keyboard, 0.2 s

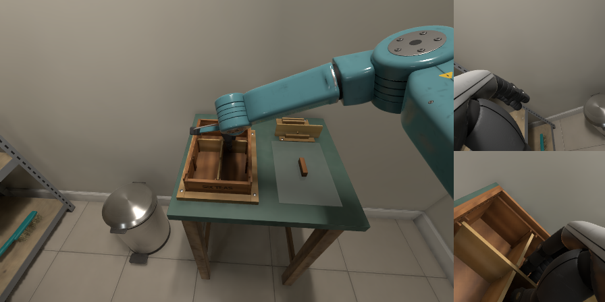R 8 434 460, 2 100 6, 7 -6 100, 13, tips 14 32 124, 21 60 125, 4 60 125. L -448 10 91, 0 100 0, 35 0 -94, 96, tips 15 12 123, 21 -106 124, 4 -106 125. Base. Head -20 46. Camera 481, 0 72 70, 100 0 0

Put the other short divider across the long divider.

R> z5 thumb 1 0 0
